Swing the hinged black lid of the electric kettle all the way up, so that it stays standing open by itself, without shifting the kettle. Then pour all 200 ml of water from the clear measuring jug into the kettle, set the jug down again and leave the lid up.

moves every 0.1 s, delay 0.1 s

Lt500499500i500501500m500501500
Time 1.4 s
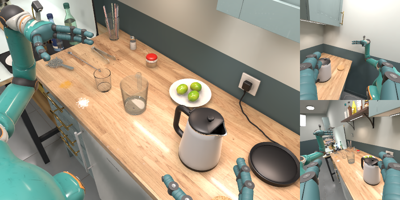C544 R527612314476507597597509524126t500425646i512574647m488574647e530679236 L446595400582506443444487418126t500575645i512426647m488426647e380664441

R504505506499503500500 L508504499502499501500t500491500i500509500m500509500
R511512515498507499500 L519511498504497504500t500488500i500512500m500512500
R519519522498510499500 L531517497506495506500t500489500i500511500m500511500
R525524527498512499500 L540521496508493507500t500492500i500511500m500511500
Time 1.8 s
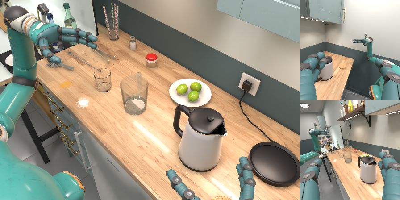C544 R531616318483509598598508517126t500425646i512574647m488574647e529679236 L452599400583512446447488416112t500565646i512436647m488436647e380663442

R529527529497513499500 L544524496509493508500t500493500i500511500m500511500
R532528529497514499500 L545525496509493509500t500494500i500511500m500511500
R533528528497514499500 L546525496510492509500t500494500i500511500m500511500
R534527528497514499500 L547525495510492509500t500494500i500511500m500511500
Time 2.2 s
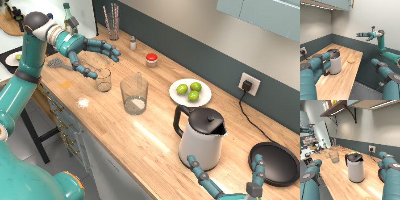C544 R544628331502513599600507497126t500425646i512574647m488574647e528682235 L471610398586530458458495410091t500557646i512449647m488449647e384657442

R534527528497514499500 L546524495509492508500t500493500i500511500m500511500
R533528529497514499500e505500509 L547525496509492508500t500492500i500504500m500504500e535485496
R531528531497514499500e507501514 L547525496509492509500t500491500i500505500m500505500e539486493
R529528533497515499500e508502519 L547526495510492509500t500491500i500504500m500504500
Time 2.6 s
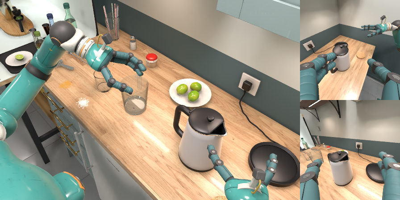C544 R559640344522518596597505476126t500425646i512574647m488574647e529682237 L492621396585546474469503405072t500548646i512459647m488459647e397649442

R525527535496516499500e509504526 L547525494510492508500t500491500
R519527536496516499500e509509534 L547525495509492509500t500496499i500507499m500507499
R512523534497514499500 L548525495509492509500t500498500i500501500m500501500
R505519529498512500500 L548526495510492509500t500495499i500504499m500504499
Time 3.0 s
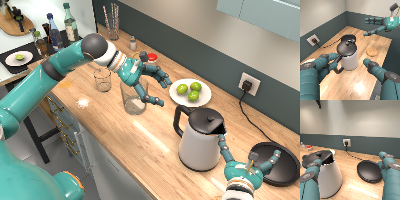C544 R569653359543523587589501455126t500425646i512574647m488574647e532684248 L512632395580560491479514403058t500539646i512465646m488465646e414643436

R501511519499508500500 L546525494510492508500t500499500i500498500m500498500
L545524494509492508500
L539521495508493507500t500501500
L532517495506495505500
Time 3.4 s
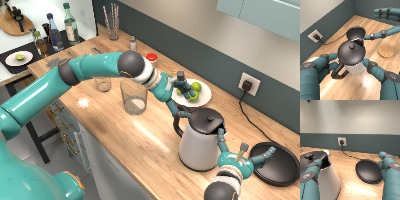C544 R570657365551524582585500447126t500425646i512574647m488574647e533688258 L532644393571570509487525404057t500538645i512464646m488464646e432638425

L520511498504497503500
R500500501 L508505500
L501501500
hold
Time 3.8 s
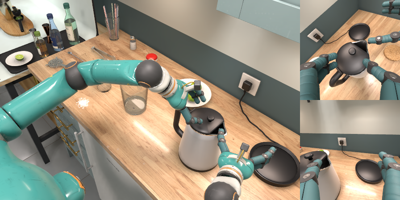C544 R570657365551524582585500447126t500425646i512574647m488574647e533688258 L539647393568572516490530405057t500538645i512463646m488463646e440636418

Lt500499500i500501500m500501500
R501502502 L504502499t500495500i500505500m500505500
R503505506 L510505498
R504507508 L515508498t500495500i500505500m500505500
R504507508 L518510498t500495500i500505500m500505500
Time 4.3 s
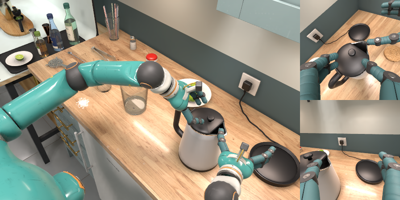C544 R571658366551524582585500447126t500425646i512574647m488574647e533689259 L541648392568572515490530405051t500534645i512467646m488467646e441636417

R504507507 L517512500t500495500i500505500m500505500
R503507506 L514512501t500495500i500505500m500505500
R502507505 L510510502t500495500i500505500m500505500
R501507504 L507508502t500495500i500505500m500505500
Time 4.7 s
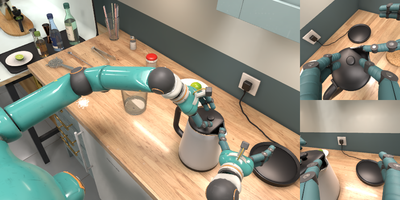C544 R572661370551524582585500447126t500425646i512574647m488574647e533690262 L548653392568572515490530405040t500529645i512472646m488472646e445638413

R501506502 L505505501t500495500i500505500m500505500
R501505502 L502502500t500495500i500505500m500505500
R500504501 Lt500495500i500505500m500505500
R500505501 Lt500495500i500505500m500505500
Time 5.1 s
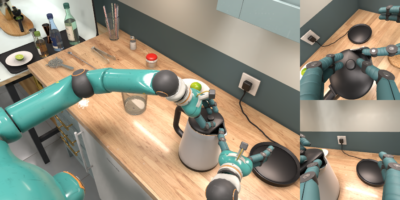C544 R573663371551524583585500447126t500425645i512574647m488574647e532692262 L550655392568572516490530405028t500523645i512478646m488478646e446639412

Lt500495500i500505500m500505500
Lt500499500i500505500m500505500
R501504501 Lt500501500i500505500m500505500
Li500505500m500505500
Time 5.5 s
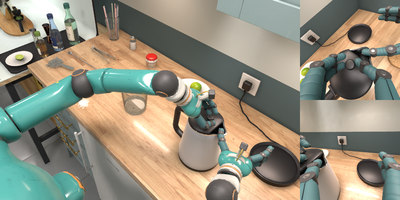C544 R573663371551523583585501447126t500425646i512574647m488574647e532692262 L550656392568572516490530405018t500519646i512483646m488483647e446639412

Li500505500m500501500
Li500505500m500499500
Li500505500
Li500505500
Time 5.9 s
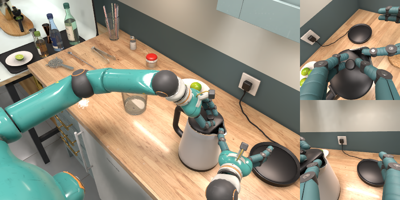C544 R573664371551523583585502447126t500425645i512574647m488574647e532693262 L550656393568572516490530405016t500520646i512490647m488485647e446639412

Li500502500
L500500499t500490496i500505497m500508497
L500500497t500482492i500510494m500515494
L500500497t500479491i500513493m500518493
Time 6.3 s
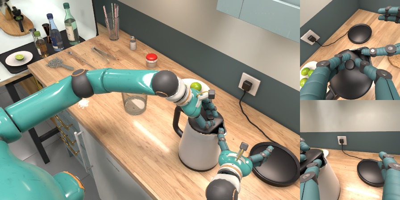C544 R573664371551523583585502447126t500424645i512574647m488574647e532693263 L550656392568572516490530405010t500517645i512495645m488485647e446639412

L500499497499500500500t500485494i500509496m500516494
L499497498497500498500t500484493m500519492
L499495499496500496500t500482491i500503499m500522490
L498492501493500494500i500501500m500523490
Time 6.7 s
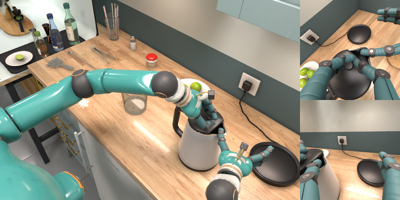C544 R573664371551523583585502447126t500424645i512574647m488574647e532692262 L550656392569571514491528405003t500514644i512503641m488485647e446640413

Rt500501501 L496488503490500491500i500505498m500519492e489513514
Rt500502501 L495488505488500490500t500483492i500504498m500518493
R500504501498501499500 L496493505487500489500t500486493
L495492506487500489500t500486494i500502499
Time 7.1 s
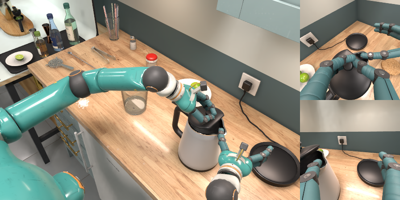C544 R573663371551523583585502447126t500425646i512574647m488574647e532693262 L549651393578562505494516401001t500512643i512504641m488485646e441645418

R501504501 L494492506486500489500t500487494m500518494
L494492507486500489500m500517494
L494492507486500488500t500487494i500501500
L494493508486500488500t500488494
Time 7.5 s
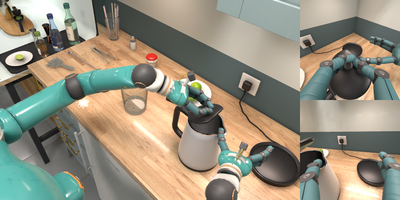C544 R573663371551524583585502447126t500425646i512574647m488574647e532692263 L546647395588547494494497400001t500513644i512504641m488484647e434653424

L494494508487500489500m500517494
L493494508487500489500t500488495m500516494
L493495509486500489500t500489495i500500499
Rt500500499 L493496509486500488500
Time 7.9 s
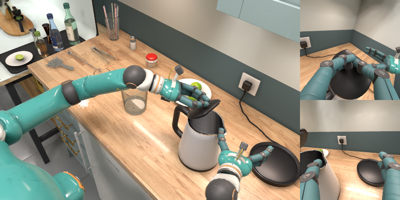C544 R573663371551524583585502447126t500425646i512574647m488574647e532692263 L543644399595528486492479403001t500513644i512504642m488484647e427664428

L493496509487500488500i500499500
L493497509487500489500
L493498509487500489500i500501500
Rt500500501 L493498509487500489500
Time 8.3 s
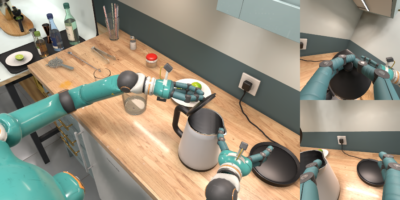C544 R573664371551524582585501447126t500425645i512574647m488574647e532693263 L540642402598508483487462408002t500513644i512503641m488484647e421676428

L492499509487500488500
L492500509487500488500
L493500509487500489500
L493500508489500490500
